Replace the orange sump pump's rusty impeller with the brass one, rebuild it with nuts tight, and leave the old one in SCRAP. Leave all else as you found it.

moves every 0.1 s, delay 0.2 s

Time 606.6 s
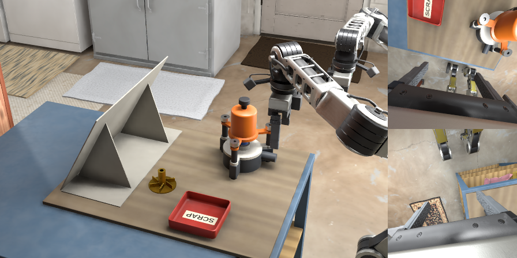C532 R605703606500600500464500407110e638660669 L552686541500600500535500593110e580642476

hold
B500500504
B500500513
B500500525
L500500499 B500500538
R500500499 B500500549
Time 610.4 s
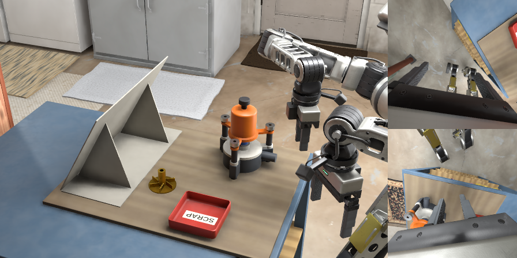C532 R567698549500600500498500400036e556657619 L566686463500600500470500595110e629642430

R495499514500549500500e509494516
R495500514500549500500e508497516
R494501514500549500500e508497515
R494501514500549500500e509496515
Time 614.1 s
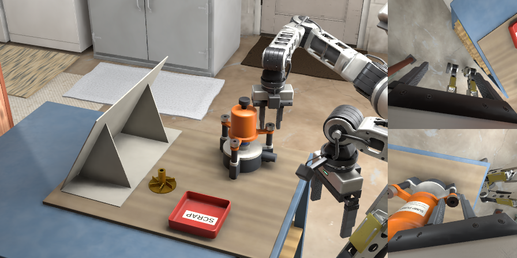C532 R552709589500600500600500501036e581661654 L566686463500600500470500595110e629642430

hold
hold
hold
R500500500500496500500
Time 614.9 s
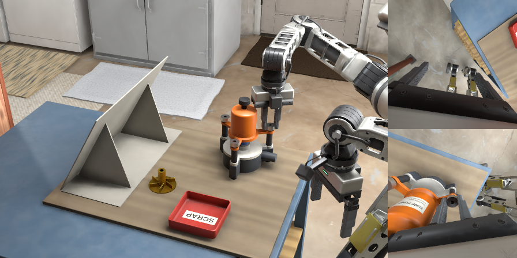C532 R552709589500600500597500524025e581660655 L566686463500600500470500595110e629642430

R500500500500447500500
R500500500500447500500e500499499
R500500500500448500500
R500500500500448500500
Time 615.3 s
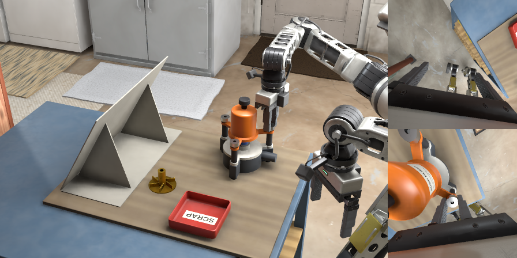C532 R552709589500600500552500585025e581662655 L566686463500600500470500595110e629642430

R500500500500448500500
R500500500500448500500
R500500500500447500500e500500500
R500500500500447500500
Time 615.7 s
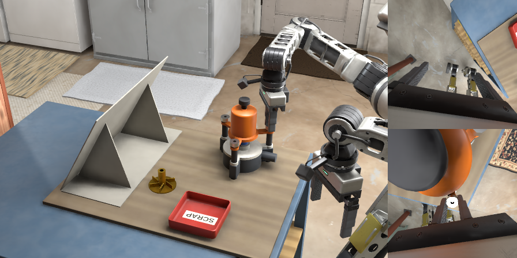C532 R552709589500600500476500597025e581662655 L566686463500600500470500595110e629642430

R500500500500448500500
R500500500500448500500
R500500500500448500500e500500500
R500500500500448500500
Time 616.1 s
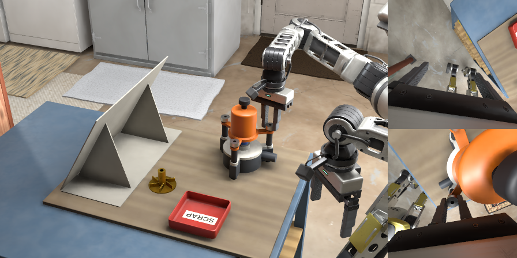C532 R552709589500600500414500551025e581663655 L566686463500600500470500595110e629642430

R500500500500447500500
R500500500500447500500
R500500500500448500500e500500500
R500500500500448500500
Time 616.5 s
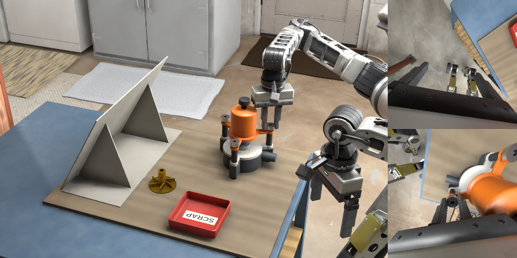C532 R552709589500600500403500475025e581663655 L566686463500600500470500595110e629642430

R500500500500447500500
R500500500500447500500
R500500500500448500500e500500500
R500500500500448500500
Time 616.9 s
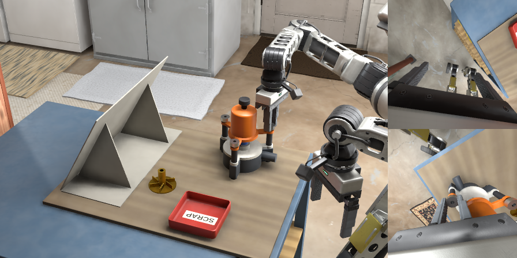C532 R552709589500600500450500413025e580664655 L566686463500600500470500595110e629642430

R500500500500448500500
R500500500500451500500
R500500500500469500500e501498501
hold
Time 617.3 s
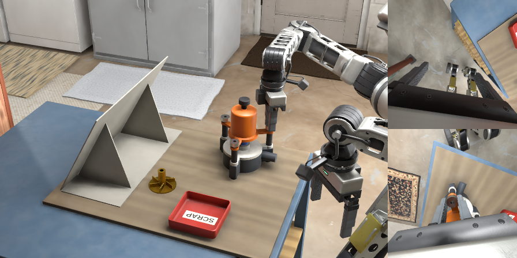C532 R552709589500600500525500403025e580665654 L566686463500600500470500595110e629642430

hold
hold
R500500500500500500511
hold
hold
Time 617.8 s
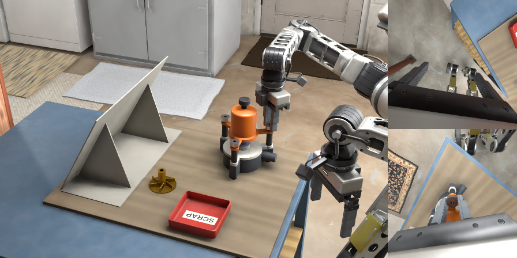C532 R552709589500600500542500409025e580664655 L566686463500600500470500595110e629642430

hold
R500500500500512500500
R500500500500533500500
R500500500500547500500
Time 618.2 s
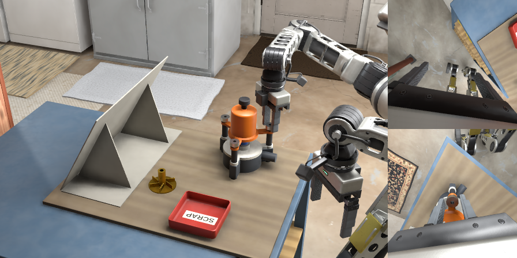C532 R552709589500600500540500408036e580664655 L566686463500600500470500595110e629642430

R500500500500551500500
R500500500500552500500e501497500
R500500500500552500500
R499500500500552500500
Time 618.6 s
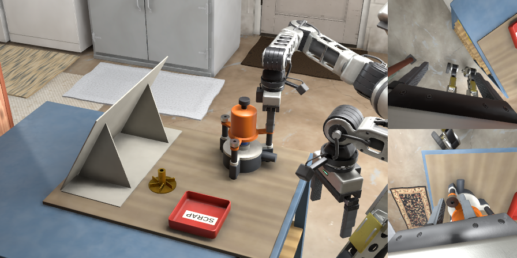C532 R552709589500600500473500404036e580664654 L566686463500600500470500595110e629642430

R500500500500552500500
R500500500500552500500
R500500500500552500500e501497500
R500500500500552500500
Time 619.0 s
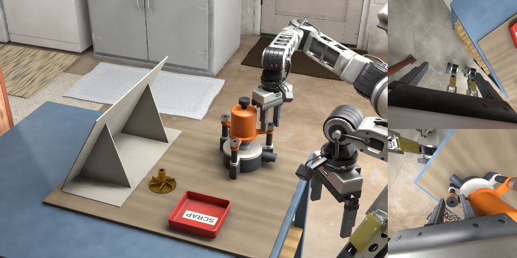C532 R552709589500600500413500451036e580664654 L566686463500600500470500595110e629642430

R500500500500552500500
R500500500500552500500
R500500500500552500500e502496501
R500500500500552500500
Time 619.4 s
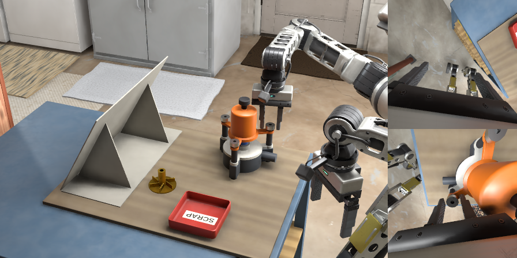C532 R552709589500600500404500528036e581663655 L566686463500600500470500595110e629642430

R500500500501552500500
R500500500501552500500
R500500500500551500500
R500500500500551500500e501497500
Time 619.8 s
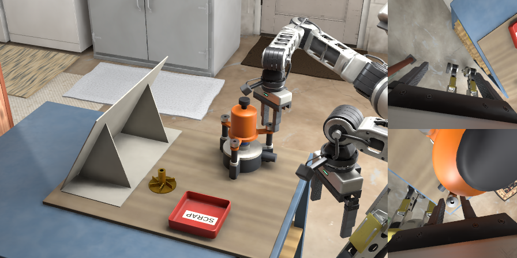C532 R552709589500600500452500588036e581662655 L566686463500600500470500595110e629642430

R500500500500552500500
R500499500500552500500
R500500500500552500500
R500500500500552500500e502496501
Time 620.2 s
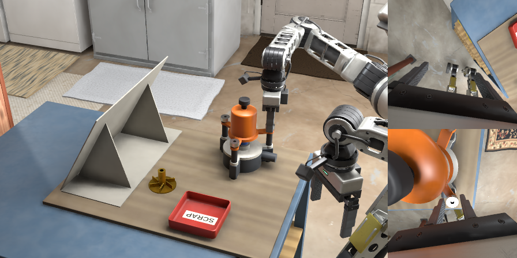C532 R552709589500600500527500596036e581661655 L566686463500600500470500595110e629642430

R500500500500552500500
R500500499500540500500
R500500500500520500500
R500500500
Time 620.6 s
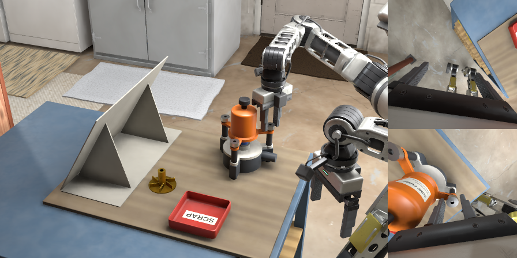C532 R552709589500600500586500551036e582660655 L566686463500600500470500595110e629642430

hold
hold
R500500500500499500464
hold
hold
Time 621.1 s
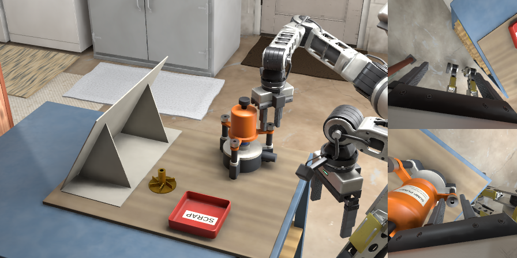C532 R552709589500600500591500542036e582661655 L566686463500600500470500595110e629642430

hold
R500500500500489500500
R500500500500468500500
R500500500500453500500
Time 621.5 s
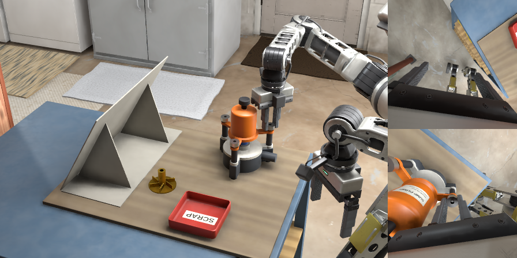C532 R552709589500600500591500542025e582661655 L566686463500600500470500595110e629642430

R500500500500448500500e500499500
R500500500500448500500
R500500500500448500500
R500500500500448500500
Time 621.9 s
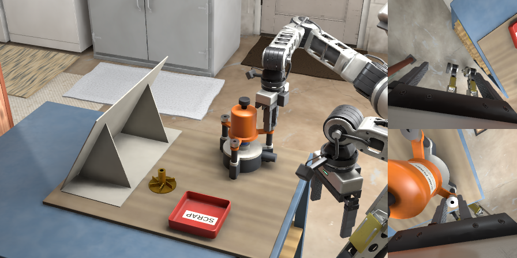C532 R552709589500600500550500587025e581661655 L566686463500600500470500595110e629642430

R500500500500448500500
R500500500500448500500
R500500500500448500500e501499501
R500500500500448500500
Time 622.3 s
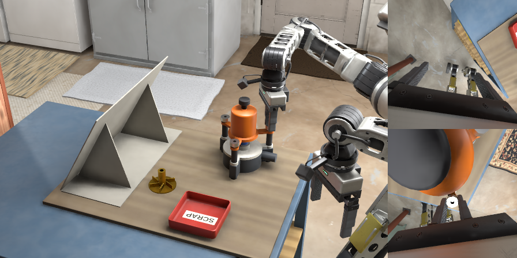C532 R552709589500600500474500597025e581662655 L566686463500600500470500595110e629642430

R500500500500448500500
R500500500500448500500
R500500500500448500500
R500500500500448500500e500500500
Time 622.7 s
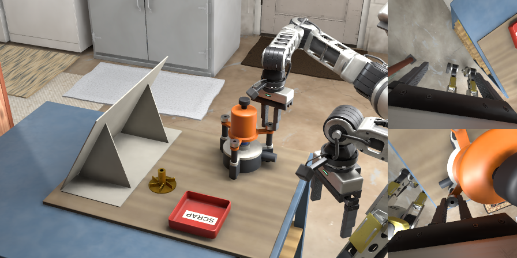C532 R552709589500600500413500550025e581662654 L566686463500600500470500595110e629642430

R500500500500448500500
R500500500500448500500
R500500500500448500500
R500500500500448500500e501499501
